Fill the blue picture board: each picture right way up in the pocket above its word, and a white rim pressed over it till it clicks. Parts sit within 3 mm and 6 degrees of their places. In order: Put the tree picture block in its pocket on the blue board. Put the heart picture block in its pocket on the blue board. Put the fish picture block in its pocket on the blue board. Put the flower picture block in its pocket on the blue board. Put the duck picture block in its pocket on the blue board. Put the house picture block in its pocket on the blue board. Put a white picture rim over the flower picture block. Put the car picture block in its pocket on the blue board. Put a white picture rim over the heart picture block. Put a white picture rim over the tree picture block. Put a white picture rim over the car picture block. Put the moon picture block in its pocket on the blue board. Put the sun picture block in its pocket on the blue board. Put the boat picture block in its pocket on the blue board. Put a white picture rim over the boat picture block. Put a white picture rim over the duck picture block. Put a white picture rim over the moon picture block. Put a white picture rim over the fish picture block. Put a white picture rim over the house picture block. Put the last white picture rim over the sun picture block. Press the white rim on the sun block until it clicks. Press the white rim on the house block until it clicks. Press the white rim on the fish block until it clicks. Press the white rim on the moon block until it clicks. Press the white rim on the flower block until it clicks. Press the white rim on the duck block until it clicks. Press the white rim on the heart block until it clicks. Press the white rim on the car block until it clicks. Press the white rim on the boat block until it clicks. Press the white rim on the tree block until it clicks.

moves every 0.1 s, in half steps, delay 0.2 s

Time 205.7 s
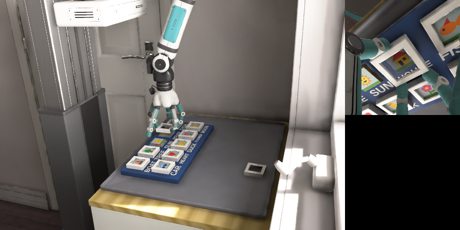C522 R482638564500600500594500466062t500460647i598468640m523531647r478530647l402468640e511478559

R499516499i503499498l496499498
R499516499500498500500i504499497r501498500l496499497
R500512500t500503499i504498497m500498499l496499497
R499508499i504498497l496499497
R499504499i504499497
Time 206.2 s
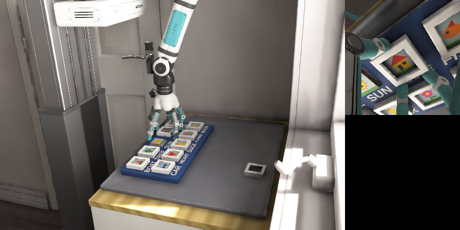C522 R482641564500600500594500467062t500460647i603467637m523531647r478531647l398467638e511482558

Ri503499498m500499500r500498499l497499498
Ri503499498l498499498
hold
Rt500502500r500499500
Rt500501500i499500500m500499500l499500500
Rt500499500i499501501m501500500r500500501l500500501
Rm501501500r500501500
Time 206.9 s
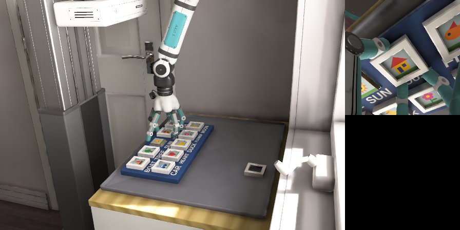C522 R482642564500600500594500467063t500459647i607465634m523531647r478531647l393465634e511482558

Rt500499500r499501500
Rt500499500m501502500
Rt500497500m502503500r498503500
Rt500497500r498503500
Rt500498500i502499498r497504500l496499497
Rt500500499i504498497
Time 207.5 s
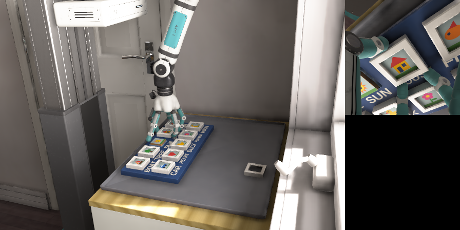C522 R482642564500600500594500467068t500456647i607466635m525534647r476533647l395466636e511482558

R497498500t500501500i505498496
R497488500t500501500l495498496
R499476499i502499498r500500499l496498496
R504466493
R513460484i502499498l497499497
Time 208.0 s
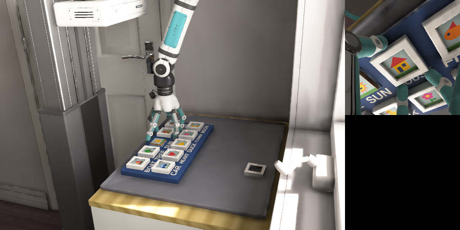C522 R482641564500600500594500467072t500456647i611464631m526535647r474536647l390464632e511480558

R532468467
R550480449500502500500
R570492431i501500499
R581498423500502500500
R585498418500502500500
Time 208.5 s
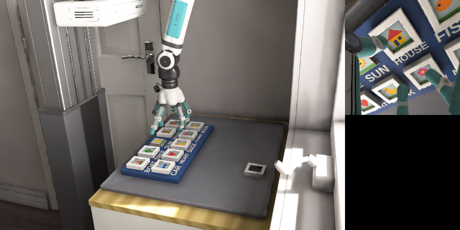C522 R491633556500600500594500466072t500456647i613463629m526535647r474536646l389464631e507470549

R587498417
R584498420499502499500i502499498
R581498423
R583498424500502500500
R585500418i501500499
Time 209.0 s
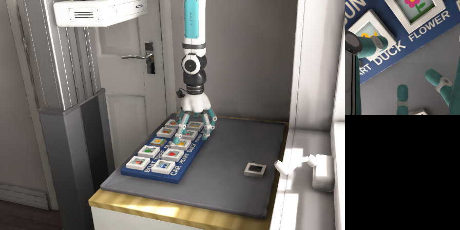C522 R513633534500600500594500465072t500456647i611464631m526535647r474536646l389464631e502470539

R587500417500502500500
R587498417499502499500
R585500418499502499500
R584504420
R577510427500502497500i502499498
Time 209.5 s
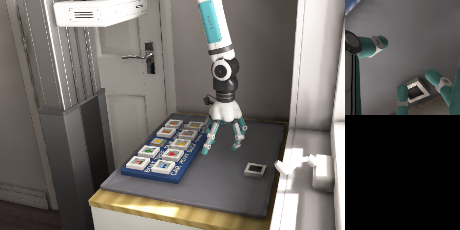C522 R537634513500600500593500463072t500456647i611464631m526535647r474536646l389464631e501479532

R566516438
R545516457499502499500
R525512474i501500499
R511506489
hold
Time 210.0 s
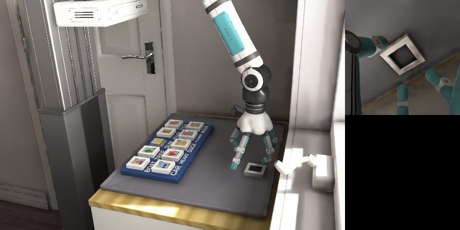C522 R554637496500600500593500462072t500456647i613463629m526535647r474536646l389464631e500494529

hold
hold
Ri502499498
R497504500
R499516501
R497528503i501500499
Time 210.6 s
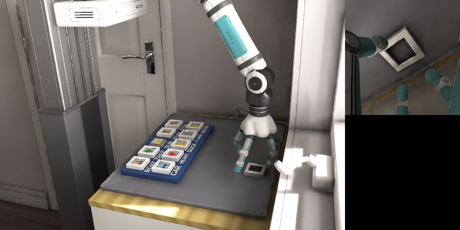C522 R555638496500600500592500462072t500456647i612464630m526535647r474536646l389464631e500495529

R499532501
R497532500
R497522500500500500500
R497512500
Ri502499498
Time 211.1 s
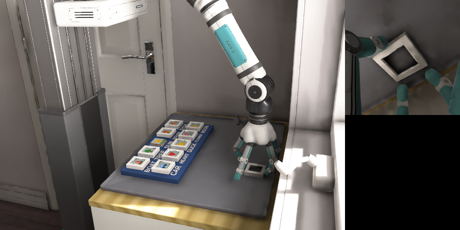C522 R555646496500600500592500462072t500456647i611464631m526535647r474536646l389464631e500504529

R500500500
hold
Ri501500499
hold
hold
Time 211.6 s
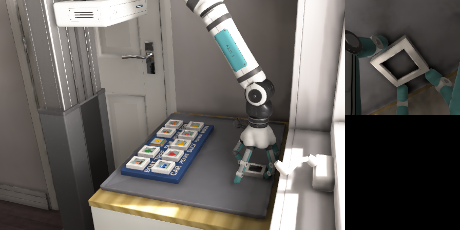C522 R555647496500600500592500462072t500456647i612464630m526535647r474536646l389464631e500505529

R497496500
hold
Ri502499498
R497498500
hold
Rt500502500i501500499m499499500
R499498501t500505500m497496500r502497500
Rt500505500r504494500
Rt500505500m497496500r505492500
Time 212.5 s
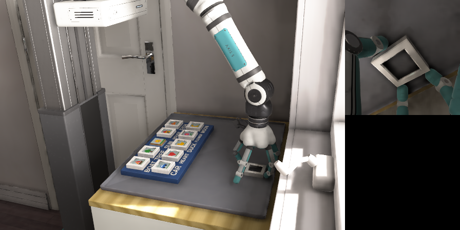C522 R554647496500600500592500462070t500458647i612464630m525534647r474536646l389464631e500505529

Rt500501500m499499500r502496501
Rt500503499i501499499m498498499r500500499l499500499
Rt500506498i499500501m497496499r501499499l501500501
Ri496501503m498496499l503501503
Rt500506498i495502504r502497499l504501503
R499490499i495502504r502496499l504501504
